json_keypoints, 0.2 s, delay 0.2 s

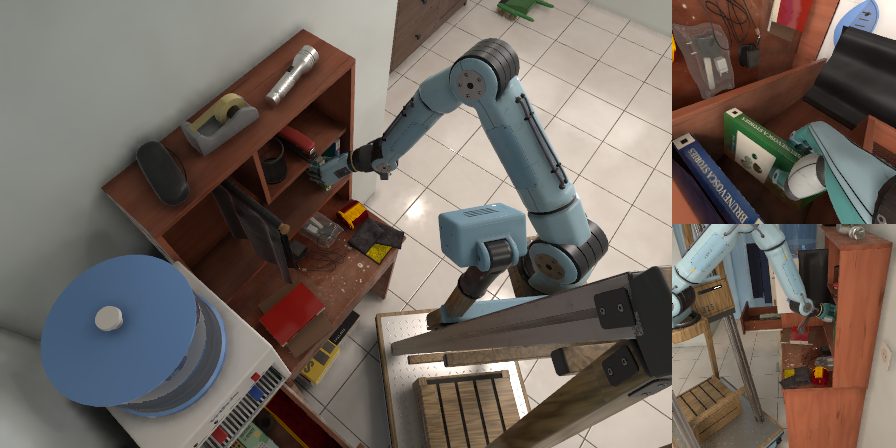R 630 473 293, 75 56 -35, -66 67 -34, 15, tips 20 35 123, 20 67 125, 4 63 125, -13 60 121, -27 61 109. Camera -136 462 1357, 46 -2 -89, -8 -100 -2
{"arm": {"points": [540.4, 406.4, 335.3, 641.9, 461.9, 298.8, 618.9, 485.1, 287.0], "thumb": [19.9, 35.2, 123.0], "index": [20.0, 66.8, 124.6], "middle": [4.1, 63.0, 125.3], "ring": [-12.7, 59.6, 120.8], "little": [-26.9, 61.3, 108.7]}}

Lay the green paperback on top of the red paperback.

{"arm": {"points": [532.0, 401.9, 338.6, 628.8, 462.2, 299.9, 615.3, 475.9, 292.9], "thumb": [16.8, 66.1, 108.0], "index": [20.1, 46.3, 117.5], "middle": [4.7, 49.1, 119.3], "ring": [-12.3, 56.3, 119.7], "little": [-26.8, 60.9, 108.6]}}
